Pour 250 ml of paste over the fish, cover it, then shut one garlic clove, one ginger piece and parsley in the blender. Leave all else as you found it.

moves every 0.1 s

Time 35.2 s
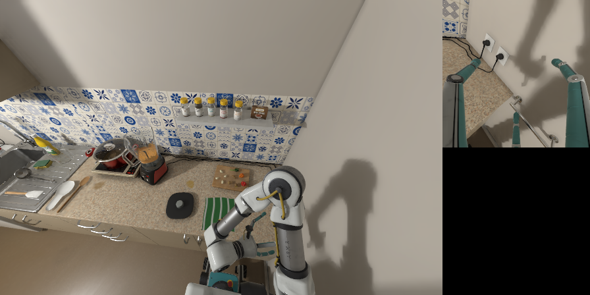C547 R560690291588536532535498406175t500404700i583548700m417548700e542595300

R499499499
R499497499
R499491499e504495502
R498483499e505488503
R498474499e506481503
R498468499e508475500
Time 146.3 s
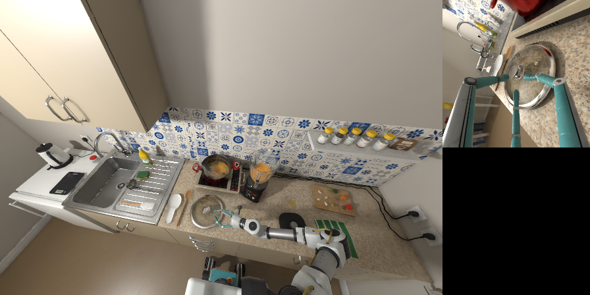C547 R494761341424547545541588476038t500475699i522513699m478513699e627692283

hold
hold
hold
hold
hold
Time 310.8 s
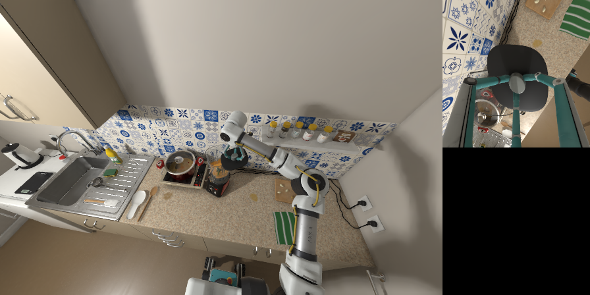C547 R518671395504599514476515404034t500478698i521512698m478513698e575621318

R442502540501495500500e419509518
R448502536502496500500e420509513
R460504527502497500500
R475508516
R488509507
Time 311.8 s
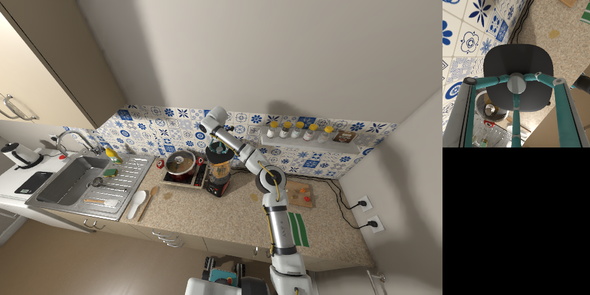C547 R501678413503599515482516403036t500477698i522512699m478513699e550628327

hold
hold
R499499497
hold
hold
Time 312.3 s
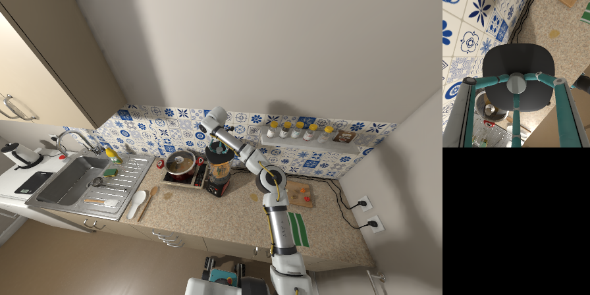C547 R501678413503599516482516403039t500476698i523513699m477514699e550628327

hold
hold
hold
hold
Ri471485489m528483490
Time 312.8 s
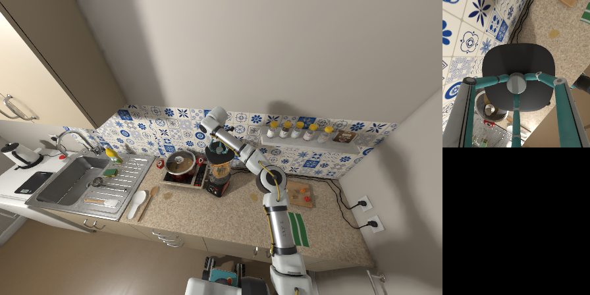C547 R501678413503599516482516403039t500476698i523513699m476514699e550628327

hold
hold
hold
hold
hold
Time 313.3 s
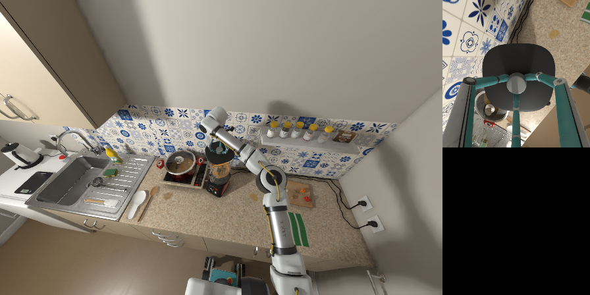C547 R501678413503599515482516403039t500476698i523514699m476514699e550628327

hold
Rt500519495i471483488m529484488
hold
hold
hold
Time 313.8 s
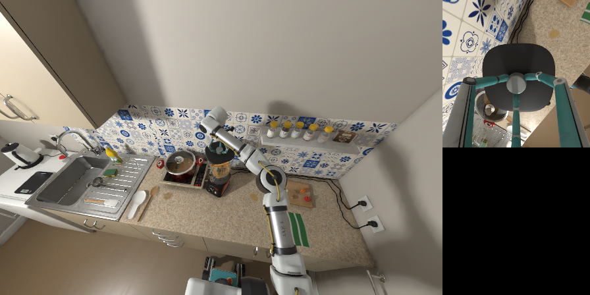C547 R501678413503599515482516403039t500475699i523513699m476514699e550628327

hold
hold
hold
hold
hold
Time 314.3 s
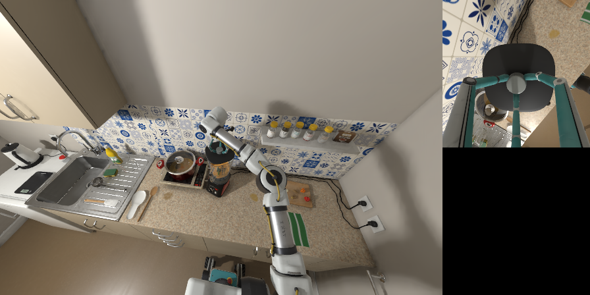C547 R501678413503599515482516403039t500475699i523513699m476514699e550628327

hold
hold
hold
hold
hold
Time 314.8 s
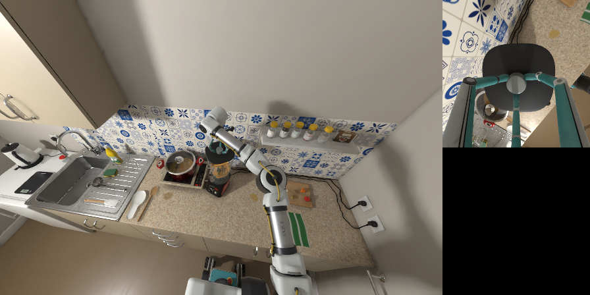C547 R501678413503599515482516403039t500475699i523513699m476514699e550628327

hold
hold
hold
hold
hold
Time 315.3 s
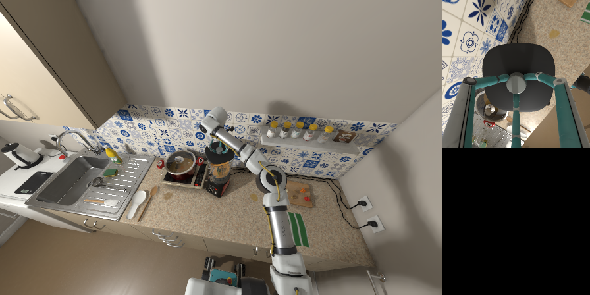C547 R501678413503599515482516403039t500475699i523513699m476514699e550628327

hold
hold
hold
hold
hold
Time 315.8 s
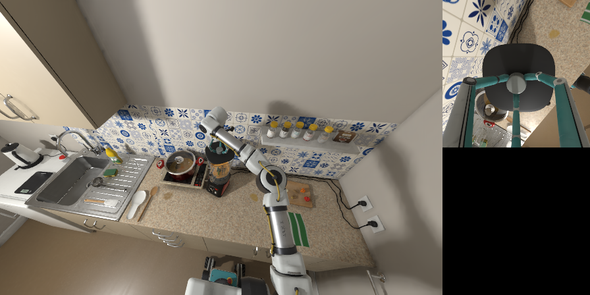C547 R501678413503599515482516403039t500475699i523513699m476514699e550628327

hold
hold
hold
hold
hold
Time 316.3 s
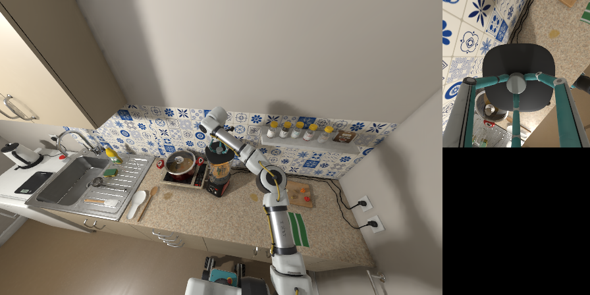C547 R501678413503599515482516403039t500475699i523513699m476514699e550628327

hold
hold
hold
hold
hold
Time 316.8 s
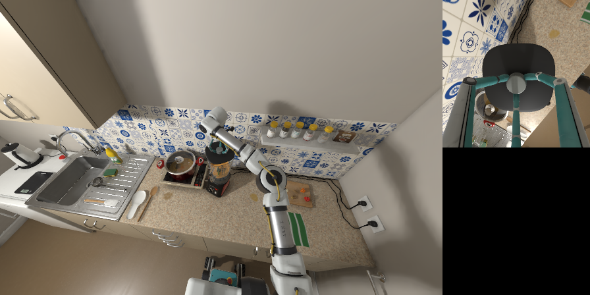C547 R501678413503599515482516403039t500475699i523513699m476514699e550628327

hold
hold
hold
hold
hold
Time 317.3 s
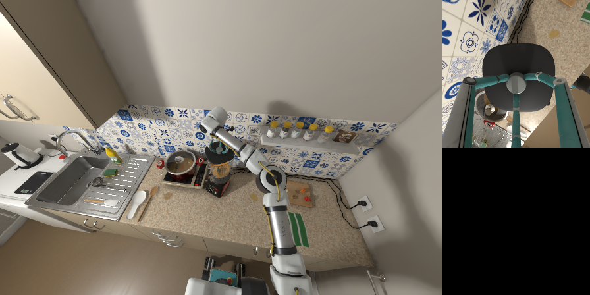C547 R501678413503599515482516403039t500475699i523513699m476514699e550628327

hold
hold
hold
hold
hold
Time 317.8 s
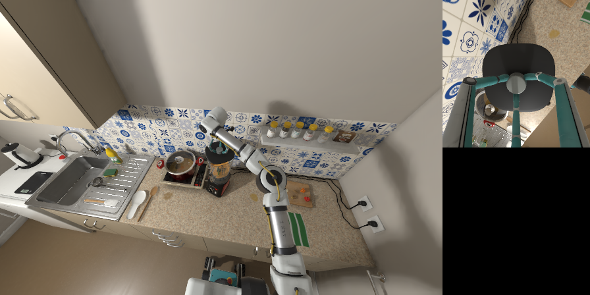C547 R501678413503599515482516403039t500475699i523513699m476514699e550628327

hold
hold
hold
hold
hold
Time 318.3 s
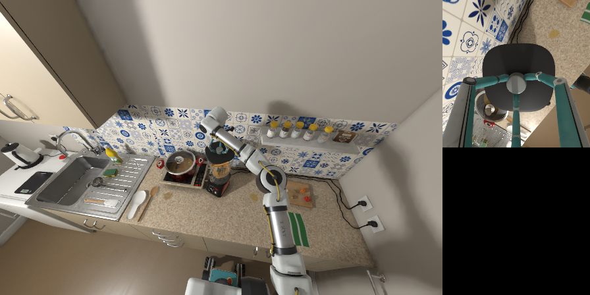C547 R501678413503599516482516403039t500475699i523513699m476514699e550628327

hold
hold
hold
hold
hold
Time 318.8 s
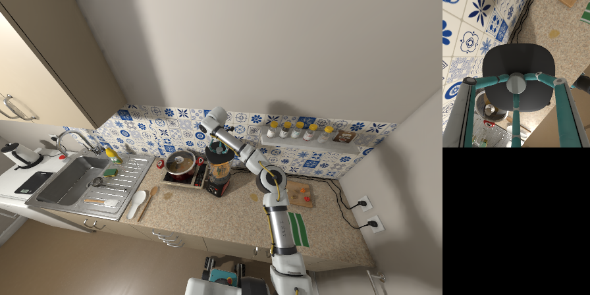C547 R501678413503599515482516403039t500475699i523513699m476514699e550628327

hold
hold
hold
hold
hold
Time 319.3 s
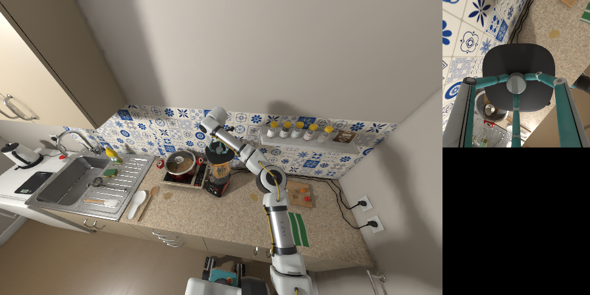C547 R501678413503599516482516403039t500475699i523513699m476514699e550628327

hold
hold
hold
hold
hold
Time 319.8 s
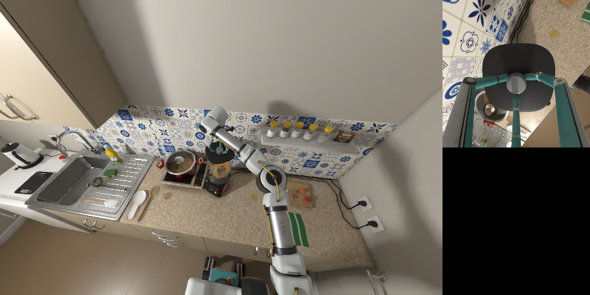C547 R501678413503599515482516403039t500475699i523513699m476514699e550628327

hold
hold
hold
hold
hold
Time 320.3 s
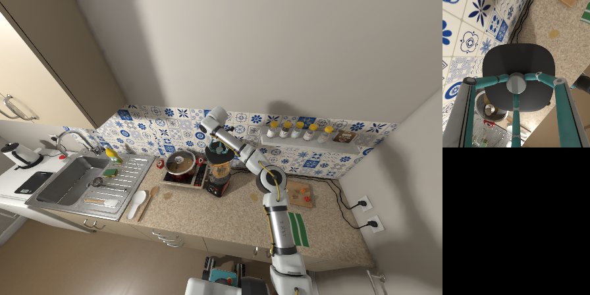C547 R501678413503599515482516403039t500475699i523513699m476514699e550628327

hold
hold
hold
hold
hold
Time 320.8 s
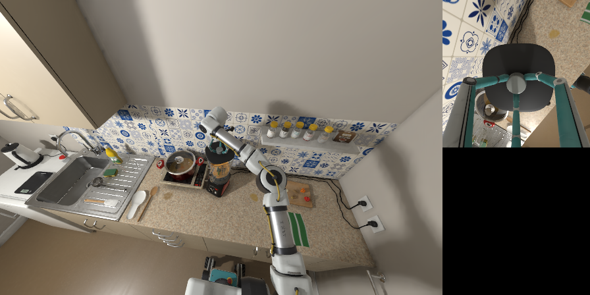C547 R501678413503599515482516403039t500475699i523513699m476514699e550628327

hold
hold
hold
hold
Rt500518495m528483489
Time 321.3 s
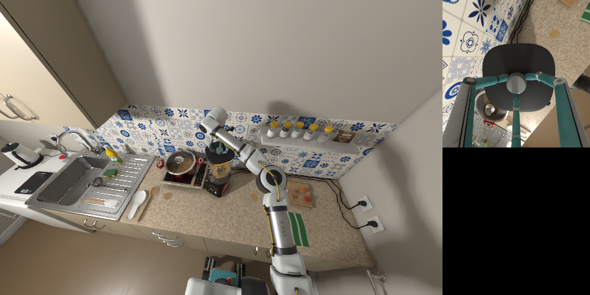C547 R501678413503599515482516403039t500475699i523513699m476514699e550628327

hold
hold
hold
hold
hold
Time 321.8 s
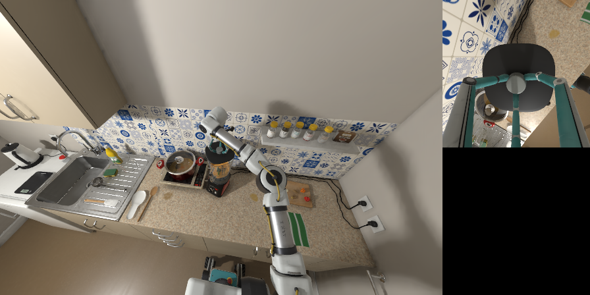C547 R501678413503599515482516403039t500475699i523513699m476513699e550628327

hold
hold
hold
hold
hold
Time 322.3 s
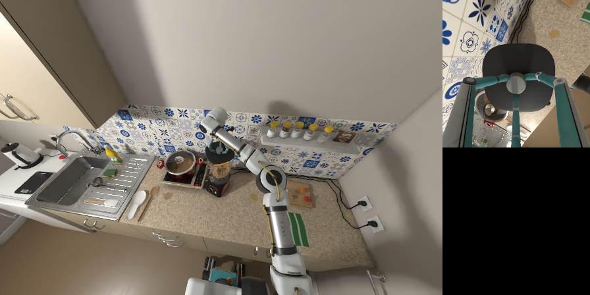C547 R501678413503599515482516403039t500475699i523513699m476513699e550628327

hold
hold
R499502500498499500500i471483488m529485489
R499506501496499500500
R499509501496499500500
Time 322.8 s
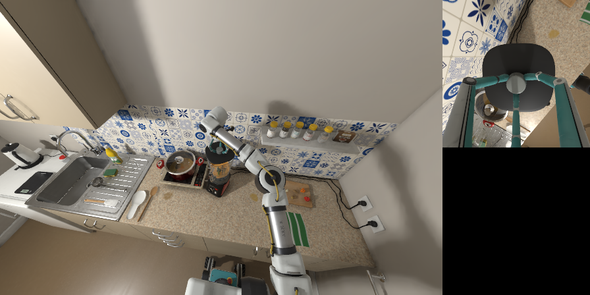C547 R501678413503599515482515403039t500475699i523513699m476514699e548628328

R498510500497499500500
R499510499498500500500
R500509498
R499509498
R499509498
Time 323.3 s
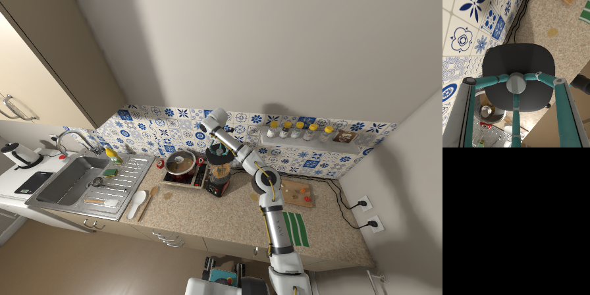C547 R501683413502599510483511402039t500475699i523513699m476514699e546631328

R499509498
R499510499
R499511499
R499513500
R499514501
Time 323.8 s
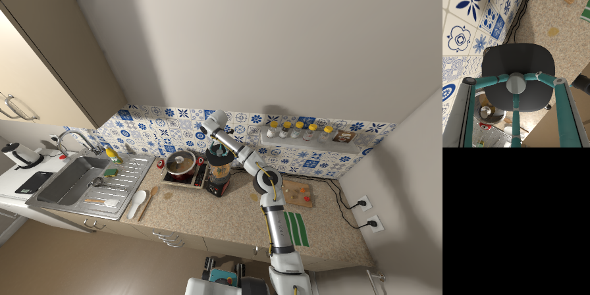C546 R501685414502599511483511402040t500475699i523512699m476513698e548632330

R499513501t500522493i473485490m528485491
hold
hold
hold
hold
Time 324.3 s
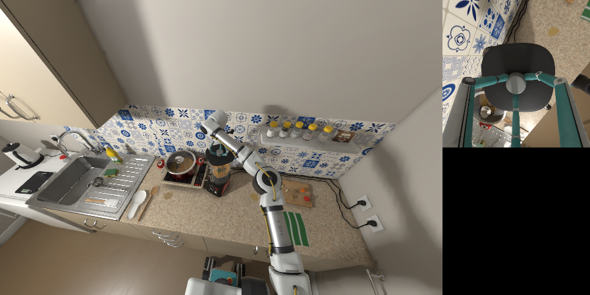C546 R501685415502599511483511402040t500474698i523512698m476513698e548633331

hold
hold
hold
hold
hold
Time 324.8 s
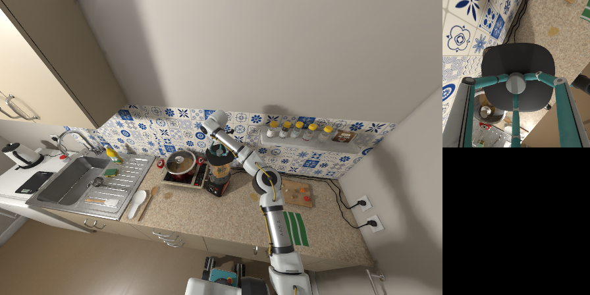C546 R501685415502599511483511402040t500474698i523512698m476513698e548633331

hold
hold
hold
hold
hold
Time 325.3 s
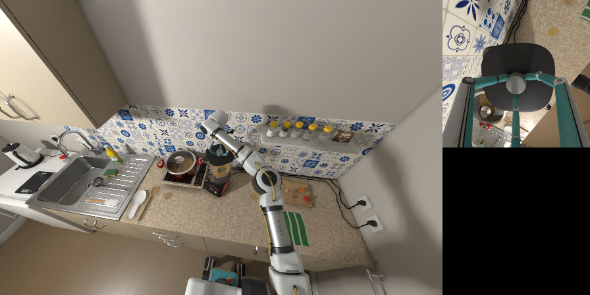C547 R499682413502599511483511402040t500474698i523512698m476513698e545630329

hold
hold
hold
hold
hold
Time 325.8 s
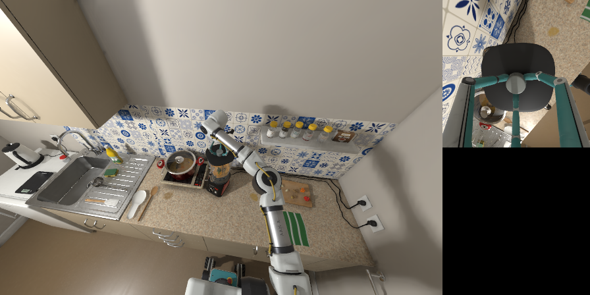C547 R499682413502599511483511402040t500475698i523512698m476513698e545630329

hold
hold
hold
hold
hold
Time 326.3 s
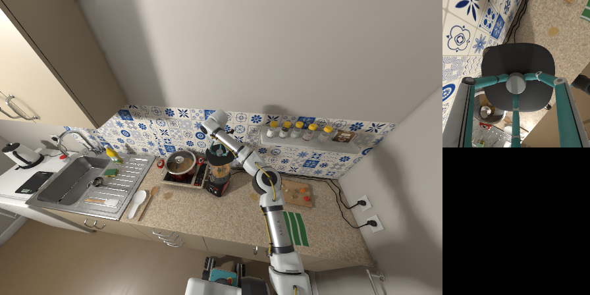C546 R501685415502599511483511402040t500475698i523512698m476513698e548633331

hold
hold
hold
R499508501
R499504501
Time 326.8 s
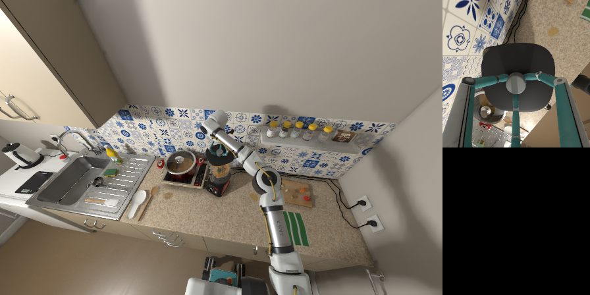C546 R501685415502599511483511402040t500475698i523512698m476513698e547633331

R499499501
R499496500
R499495500
hold
Ri472482489m529482489
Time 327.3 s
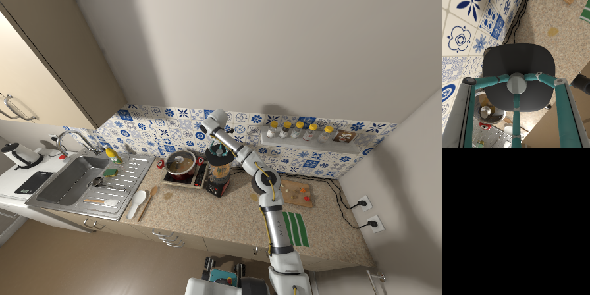C547 R501684414502599510483510402040t500476698i523514699m476515699e546632329

hold
hold
hold
hold
hold
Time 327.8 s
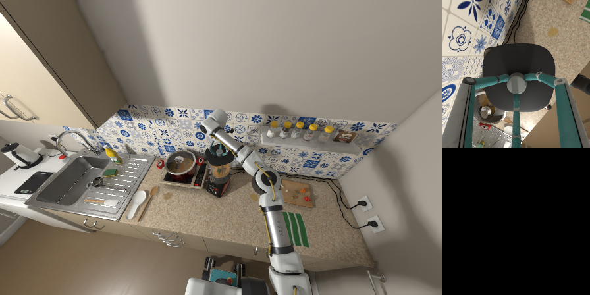C547 R501684413502599510483510402040t500476698i523514699m476515699e547632328

hold
hold
hold
hold
Rt500519495
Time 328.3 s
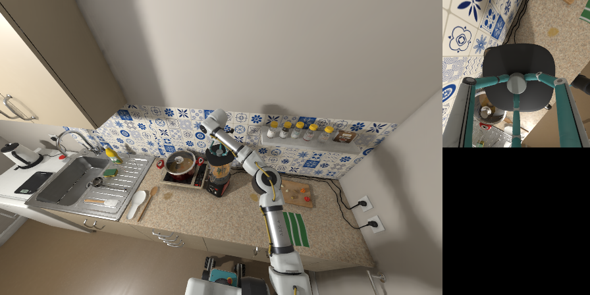C547 R501684413502599510483510402040t500476698i523514699m476515699e547632328

hold
hold
hold
hold
hold
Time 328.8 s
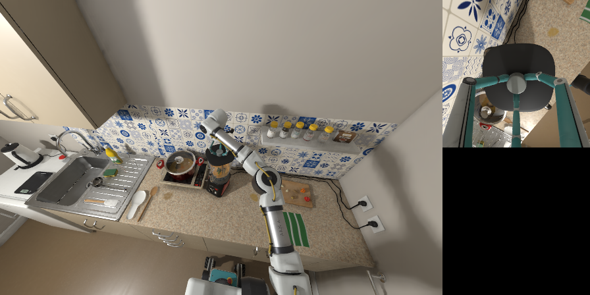C547 R501684413502599510483511402040t500476698i523513699m476514699e547632328

R499497497
hold
hold
hold
hold
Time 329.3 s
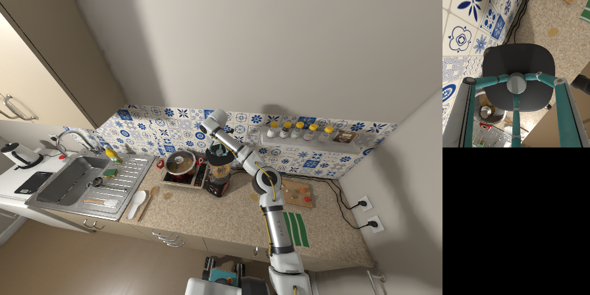C547 R501684413502599510483511402040t500476698i523513699m476514699e547632328

hold
hold
hold
hold
hold
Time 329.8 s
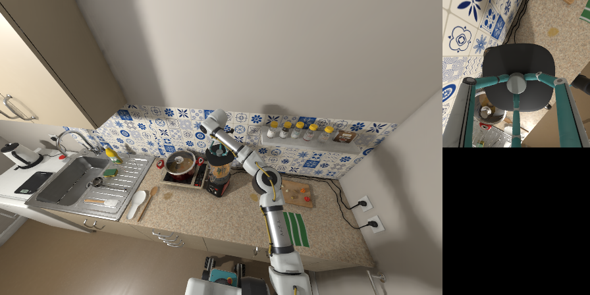C547 R501684413502599510483511402040t500476698i523513699m476514699e547632328

R499499498t500514496i479488493m521487493
R499500498t500504499i494496498m506496498
Rt500499500i501500500m499500500
R499499498t500498500i501500500m499500500
R499492498t500498500i501500500m499500500
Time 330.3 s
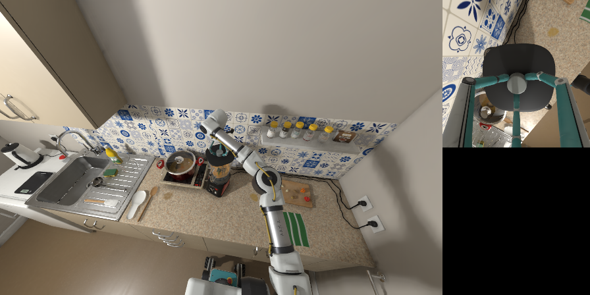C547 R501684414502599511483511402044t500474698i525515699m474516699e547632329

R499483497t500497500i501500500m499500500e490491495
R499475494503499500500t500493500i505503500m495502500
R498471488506498499500t500487501i510506500m490505500
R499475480511497499500t500489501m492505500
R500482474515496499500t500493501
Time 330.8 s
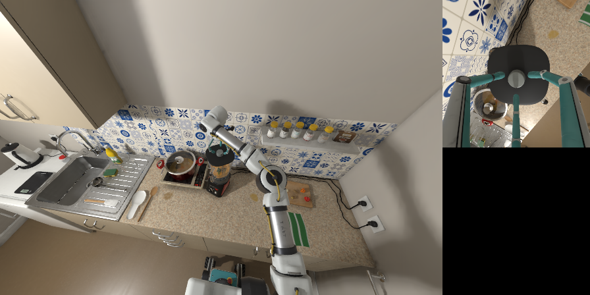C547 R502676411503599516484516403066t500461699i534520699m465520699e552627327

R500487468518495499500m499501500e565483488
R500490465520495499500e561483485
R499490463521494499500
R498491462521494499500
R498491463521494498500
